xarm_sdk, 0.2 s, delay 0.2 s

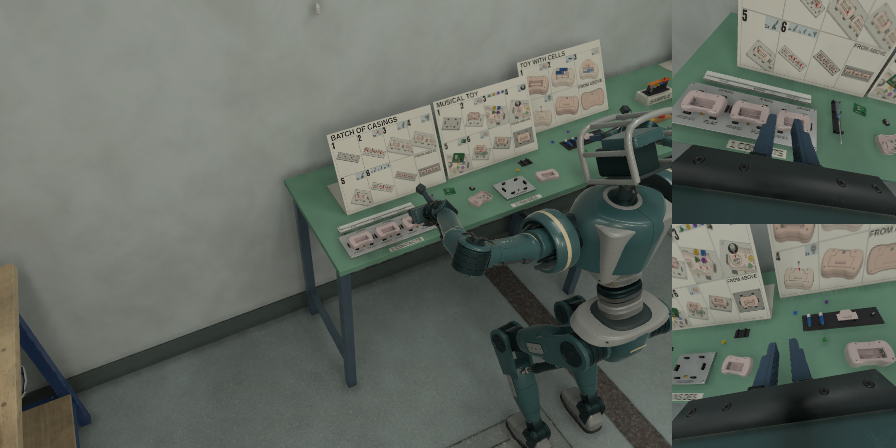R 473 -356 973, 82 13 -56, 15 -99 -1, 16. L 435 420 952, 79 1 -61, 2 -100 0, 22. Base. Camera -792 1158 2242, 68 -25 -68, -40 -92 -6
right.set_servo_cartesian([473.3, -355.9, 972.5, -178.8, -55.9, 7.7])
right.set_gripper_position(124)
left.set_servo_cartesian([435.0, 419.9, 951.6, -179.8, -52.4, 0.8])
left.set_gripper_position(170)
base.move(0.0, 0.0, 0.0)

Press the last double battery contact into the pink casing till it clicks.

right.set_servo_cartesian([473.3, -355.9, 972.4, -178.8, -55.8, 7.7])
left.set_servo_cartesian([421.8, 419.7, 965.1, -179.8, -54.2, 0.3])
base.move(0.0, -0.1, 0.0)
